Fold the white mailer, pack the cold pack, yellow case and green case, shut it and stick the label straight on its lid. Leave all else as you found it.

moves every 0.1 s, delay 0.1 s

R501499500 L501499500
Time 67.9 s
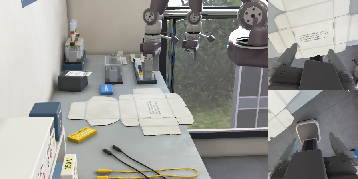C518 R568614681499600500531500595094e581488680 L519605619501600500530500595094e554488605

B501500505
B504499517
B507498534
B510498550
B513498562
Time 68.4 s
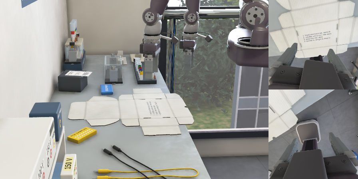C518 R563613677499600500524500597094e577488678 L518605613501600500524500597094e553488602

B515497569
B515497571
B514498569
B512498561
B510498550
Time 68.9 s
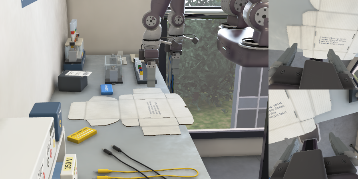C518 R545614661500600500500500600094e559488666 L518605588501600500500500600094e554488587

B507498534
B504499517
hold
hold
hold
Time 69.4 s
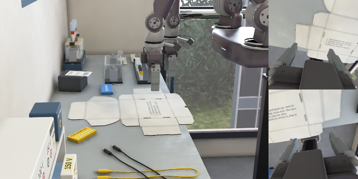C518 R540614655500600500492500600094e552488659 L519605579501600500491500600094e556488580

hold
hold
hold
hold
Re504500501 L501498500e503502500
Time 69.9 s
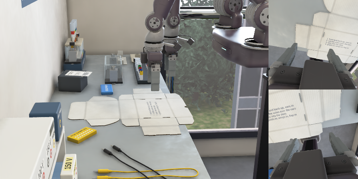C518 R540614655500600500492500600094e552488659 L519605579501600500491500600094e556488580

R501498500e507501502 Le505503500
Re510501503 Le507505500
Re511502503 Le508505500
Re513504504 Le509507500
Re514504504 Le510507500
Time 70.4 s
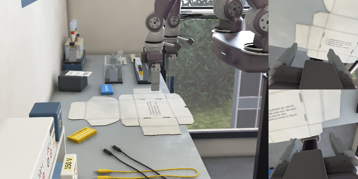C518 R540613655499600500492500600094e556488660 L519605579501600500491500600094e558490580

Re514504504 Le510508500
Re513505504 Le510508500
Re513505504 Le509508500
Re512506504 Le508508500
Re512506503 L501499501e508508500
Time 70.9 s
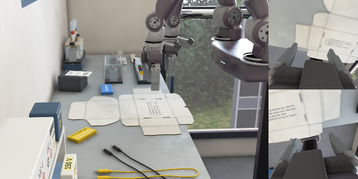C518 R540613655499600500492500600094e563491662 L519604579501600500491500600094e564494580

Re512507504 Le508508500
Re512507503 Le508509499
Re512507503 Le508509500
Re512508504 Le508509499
Re512508504 L501500500e507509500
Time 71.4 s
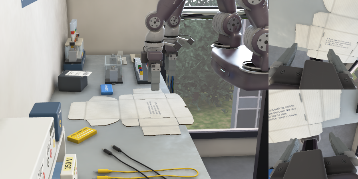C518 R540613655499600500492500600094e570494664 L519604579501600500491500600094e568498580

R501500501e511508504 Le507509500
Re510508503 Le507509500
R501500500e510509503 Le507509500
R500500500e510509503 Le506509500
Re506506502 L501500500e504506500
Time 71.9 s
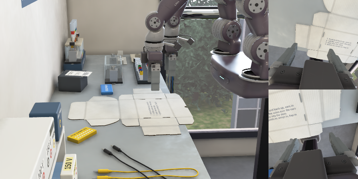C518 R540613655500600500492500600094e576498666 L519605579501600500491500600094e572503580

Re503502501 Le500502500
R501500500
hold
hold
hold
R488501504501500500460 L496504497500500500460
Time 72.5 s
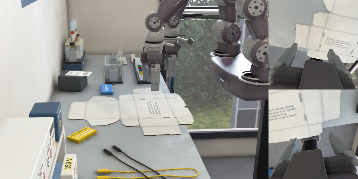C518 R540613655500600500492500600094e578499667 L519605579501600500491500600094e573504580

R473502507501500500460 L489510493500500500460
R459504511501500500460 L482517489499500500460
R450505513501500500460 L477522486498500500460
R447507515502500501460 L477526486498500501460
R447509515502500501486 L478529487499500501481
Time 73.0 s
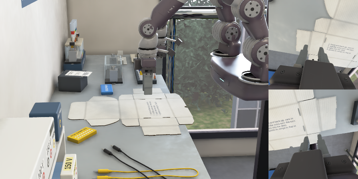C518 R525615659500600501492499600014e567504667 L512611575501600499491501600019e565510578

R449513515 L482532489499500501500
R450519514502500501500 L485534491498501501500
R456529512 L488535494
R465536508502500501500 L492533497498500501500
R479536505 L497528499
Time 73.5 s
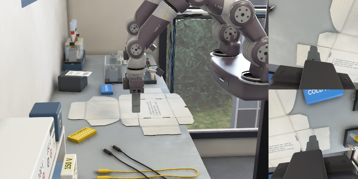C518 R498624666501600504492497600000e548518669 L503628570501600497492504600000e552522576

R491531502501500502500 L500520500499500501500
R499518500501500502500 L501510500
R501506499
hold
hold
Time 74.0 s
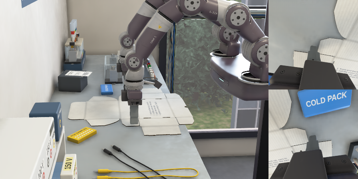C518 R492636667500600505492495600000e540528668 L501637570500600495492505600000e548528576

hold
hold
hold
R501498500 L502498500
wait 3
R501506500 L500507500
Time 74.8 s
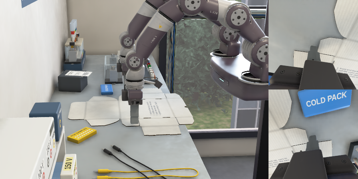C518 R492636667499600505492495600000e540528668 L502637570500600495492505600000e548528576

R502512499 L500513500
R502515499 L500516500
R501512499 L500513500
R502507499 L501508500
hold
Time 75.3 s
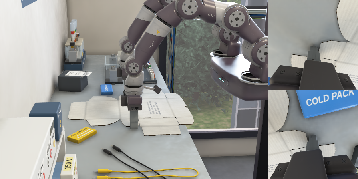C518 R493642666499600505492495600000e538531668 L501642570500600495492505600000e546532576

R501502499500500499500
hold
hold
L500504501
R502502497 L500502503
R502502493 L500502506
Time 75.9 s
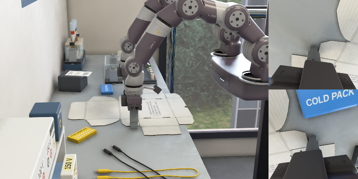C518 R493642666499600505492495600000e538532668 L501642570501600495492505600000e546532576

R502502490 L500502510
R502502492 L500502509
hold
hold
R502495497 L501495503
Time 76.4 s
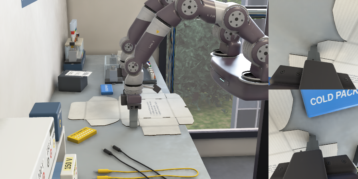C518 R493642664499600506492494600000e538532666 L501642572500600494492506600000e546532577

R502488496 L501488504
R501480494 L500480506
R502477491 L501477509
R502477488 L501477513
R502482488 L500482513
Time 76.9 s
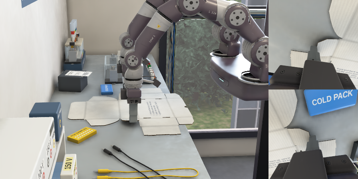C518 R493636663499600506492494599000e541527666 L501637573500600494492506600000e549528578

R501496499 L501496501
R500511513 L502511487
R499522516 L501522484
R500524510 L501524490
R501515500 L501515500
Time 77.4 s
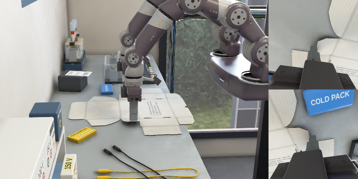C518 R493636664500600505492495600000e540528667 L501637572501600495492505600000e548528577

R502502493 L501502508
R502488490 L501489511
R503480489 L501481511
R503478485 L500478515
R502480481 L500479519
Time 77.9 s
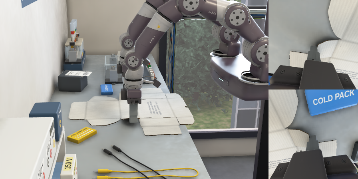C518 R493636662499600506492494600000e540528666 L501637574500600495492505600000e548528579

R502482476 L499482524
R502486472499500500500 L499486529501500500500
R502492468494500500500 L498492531506500500500
R503497468489500499500 L498496532511500501500
R503503469489500499500 L499503531511500501500
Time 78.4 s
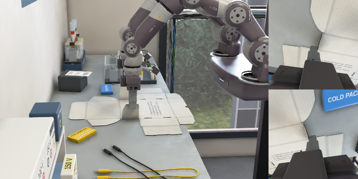C518 R494628650500600503492497600000e544524660 L500629586500600497492503600000e551524585

R503510472492500499500 L499510529508500501500
R503516476 L499517524
R503520480 L499520520
R502523485 L500522514
R502522491 L501521509
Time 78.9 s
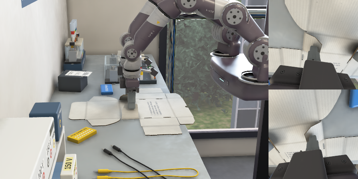C518 R495634636501600492492508599000e542528656 L499635600499600508492492599000e548528589

R501513496 L501513504
R501502500 L501502501
R501487504501500500500 L501487497499500500500
R500472510502500500500 L502471490498500499500
R499460522505500501500 L503460478495500499500
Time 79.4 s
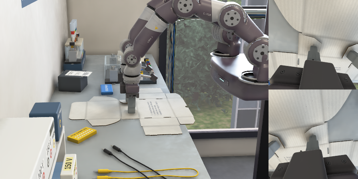C518 R495638634501600492492508599000e541531654 L499639602499600508492492599000e547531590

R500461533507500501500 L505461468493500500500
R507474539506500500500 L512474462494500500500
R516489541504500500500 L521489461496500499500
R529499538 L533500466
R540504533502500500500 L543505473498500500500
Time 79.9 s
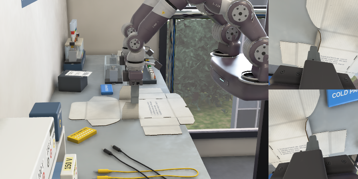C518 R497624650500600500492500600000e547520662 L503624586500600500492500600000e555520584

R548507526502500500500 L551508481498500500500
R551510521502500500500 L554510486
R552511518502500499500 L554512489498500499500
R551512517502500499500 L553512490498500499500
R550514516 L552514491498500499500
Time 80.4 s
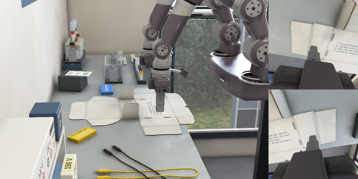C518 R521628663499600503492497600000e557512667 L528629577500600498492502600000e565512579

R548517515501500500500 L549517492
R537521511501500500500 L538522495498500500500e496508497
R523524506e488514499 L524525497
R511520502501500499500e486514497 L511521501
R504513498 L504513503500500499500
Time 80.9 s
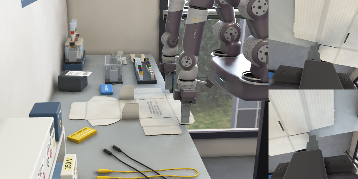C518 R541638670499600505492495600000e559514669 L549639574500600495492505600000e567515578

R502506494 L501505506
R502501491 L501502509
R501501493 L501502508
R500501498500500500500
R500501498
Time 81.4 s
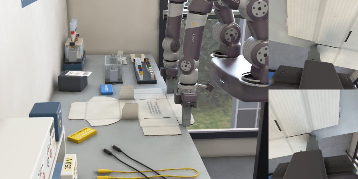C518 R542642668500600506492494600000e557517667 L550642575501600494492506599000e567517579

hold
R500500498 L500501504
R501494497 L500495504
R502488496 L501488504
R502482493 L501482506
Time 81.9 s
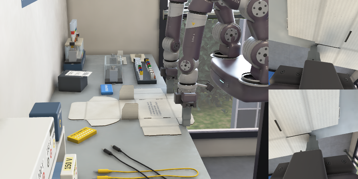C518 R542641668500600507492494599000e558516667 L550642575501600494492506599000e567517580

R502479491 L501479509
R502479488 L500479512
R502484488 L500483512
R501497500 L501496500
R500511513 L501511487
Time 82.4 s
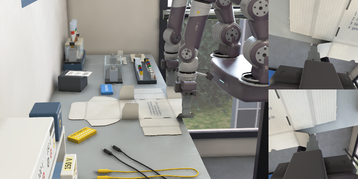C518 R543631664500600506492494600000e564508665 L550632579501600494492506599000e573509582

R499522515 L501522485
R500525509 L501525491
R501516500 L501516500
R501502493 L501502507
R502488490 L500488510500501501500
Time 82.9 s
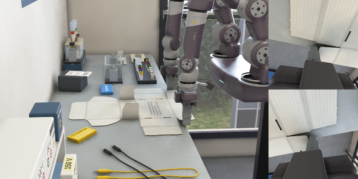C518 R542640668500600505492495600000e558515668 L550641575501600495492505600000e567516578

R501480490 L500480511
R501478486 L500478515e511484510
R501480481 L499480519
R502482476 L499483524
R502486472499501500500 L499486528501500500500
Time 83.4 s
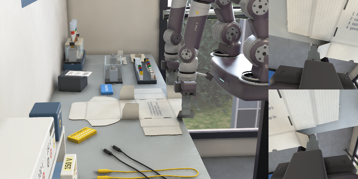C518 R543631662500600506492494600000e563508664 L550632581500600495492505600000e572509583

R503492469494501500500 L499491531506500500500
R503497468489500499500 L499497532511500500500
R502504470489500499500 L498504531511500501500
R502510471492500500500 L497510529508500501500
R502516475495500500500 L499516525
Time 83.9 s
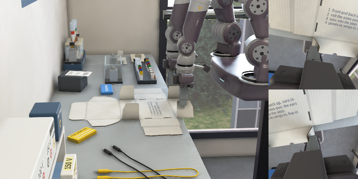C518 R544629647501600496493504600000e566506659 L548629596500600505492495600000e574507588

R502520479 L499520521
R501522485 L500522515
R501521491 L500521510
R501513496 L501513505
R501502499 L501502501
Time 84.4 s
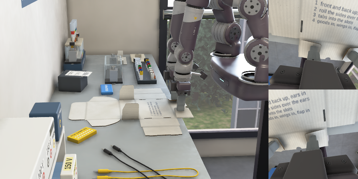C518 R544639638501600492493508599000e561515651 L548640605500600508492492599000e568516595

R500487503501500500500 L501487497
R500471509502500500500 L501471491499500500500
R500461521505500500500 L502461479495500500500
R499462533508500500500 L504462468492500499500
R495475539507500501500 L501475461493500499500
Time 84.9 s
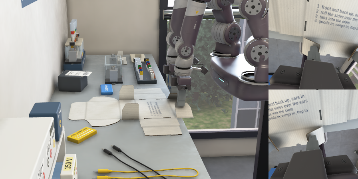C518 R544630641501600494493506600000e565507655 L548631601499600506492494600000e573508591

R492489541 L497489458
R486499543502500500500 L491499454498500500500
R481503545502500499500 L486503452497500500500
R476507543503500500500 L482507453
R473510541 L478510455
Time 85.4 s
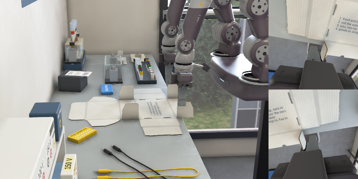C518 R538624662500600500493500600000e565503667 L545625580500600500492500600000e575504580

R471512539 L476512456497500500500
R470513539502500500500 L475513457
R470516537503500500500 L476516459497500500500
R472520534 L477519462
R480523524502500501500 L483523472
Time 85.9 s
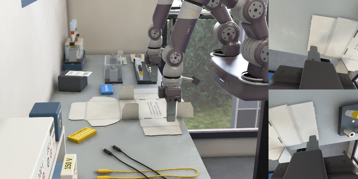C518 R523631682501600503492497600000e553512678 L533632558501600497492503600000e564513568

R488523514502500501500 L490524484498500501500
R495518506 L496519494
R499512500 L499512500
R501506494 L500506506
R501502491 L500502509
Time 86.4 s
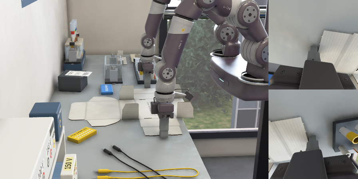C518 R516642688500600505493495600000e545521682 L527642551500600495492505600000e556522563

R501502492 L500502507
L500502504
hold
hold
R501497497 L500496503
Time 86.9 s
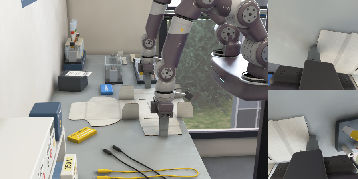C518 R517642686500600506493494600000e545521680 L527642553500600494493506600000e556522564

R502490496499499500500 L501491504501499500500
R502483496 L501484504
R503479495 L503479505
R503475492 L502475508
R502472490 L501472511
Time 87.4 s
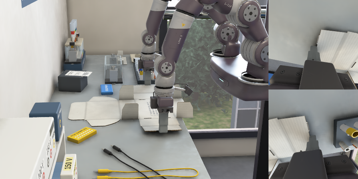C518 R517636686499600506492494599000e548517680 L527637553500600494492506599000e559518565

R502474488 L500474513
R502478486 L500478514
R502486486 L500486514
R502493486 L500493514
R502499487 L500498514
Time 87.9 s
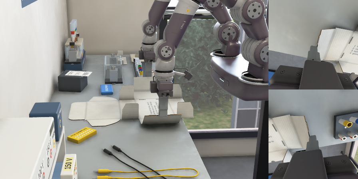C518 R517625680499600506492494599000e556509676 L527625559500600494492506599000e565511570

R501500488 L500500513
R501497496 L501498505
R500494504 L501495496
R501495505500500500500
hold
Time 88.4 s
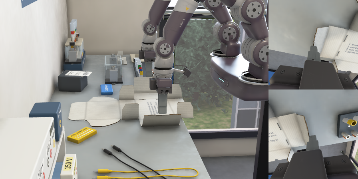C518 R518624677500600505492495600000e556509674 L526624562501600495492505600000e566510572

hold
hold
R515500492498488500520 L500497515500500500540
R531500483496475500500 L499496531501500500540
R544501476495466500500 L499494546501501500540
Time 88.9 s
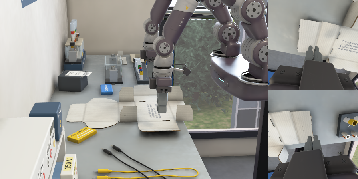C518 R521623675499600504481496598019e558508674 L526623566501600495492505600022e566509573

R549502473494461500500 L499494553502501500533
R551504473494458500500 L498497557
R551506475494458500500e520495492 L498501557502500500500
R551509475494458499500e521502492 L499509556502501500500e491506529
R548512474494458499500e512503495 L499517554503501500500e487512529
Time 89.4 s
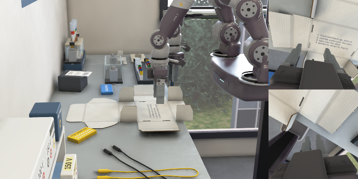C518 R546626662499600494422503563020e568503669 L525623593501600496493504600070e566510586

R538512469493459499500 L500525549
R526512465494461499500 L500529541503501501500
R514509465495467500500 L501525531
R507506471496475500500 L501519522
R502502483497487500500e507507496 L501510512e495507507
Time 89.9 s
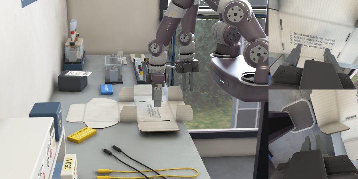C518 R560632646506599488400506502020e574508662 L524635614500600499494501600070e559518600

R501500493498495499500 L501503505501500500500
L502500501
hold
hold
hold
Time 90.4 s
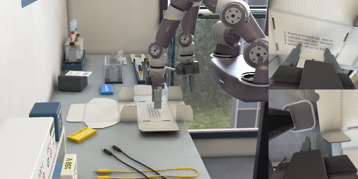C518 R560632643508599486400507493020e575510660 L524637616500600500494500600070e558520602

R501499500 L500506499
L500513498499500500500
L500514499
R500499500 L500510500
R497499500 L501507500
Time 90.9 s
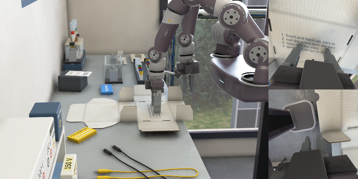C518 R560632643508599486400507494020e575509661 L524642615500600499494501600070e556523603

R493499500 L501506499
R491497500 L501507499
R491493500500500499500
R491490500501500498500
R489489500501500498500
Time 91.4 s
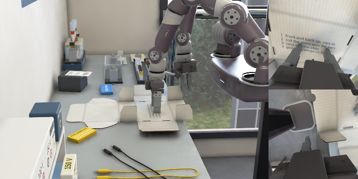C518 R557630644509599486401509493019e573509661 L524642616500600500494500600070e555524603

R486488499500500497500
R483487498500500497500
R479488498500500497500
R476490499500500497500
R474492499500500497500
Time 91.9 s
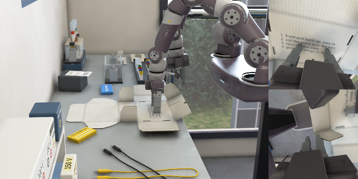C518 R550624643516598487401515493019e571507662 L524642616500600500494500600070e555524603

R473496498500500496500
R472500498500500496500
R472504498500500496500
R474508499501500496500
R477511499501500495500 L502505499
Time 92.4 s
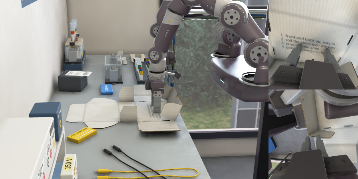C518 R537622642524596487403523493019e563510662 L524642616500600500494500600070e555524603

R486509499 L503494499
R496506500 L505480499
L507461500
L512451501
L522455501500500500500
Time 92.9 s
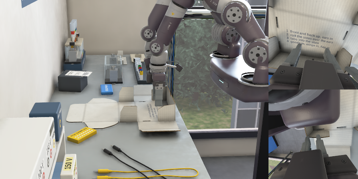C518 R531624642527596488404526493020e556514661 L526631615500600499494501600070e560518602

L530468501
L530489502501500499500
L523507501
L513514501500500499500
R501501500 L506511500499500500500
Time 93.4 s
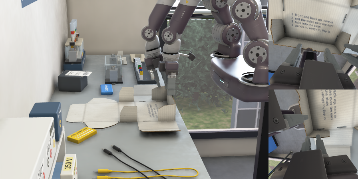C518 R532624642527596488404526493020e556514661 L538624616500600500494500600070e572508599

R492494501500500502500 L502506500499500500500
R478487502500500506500
R459488501500500509500
R446493499499501511500
R440498498499501511500
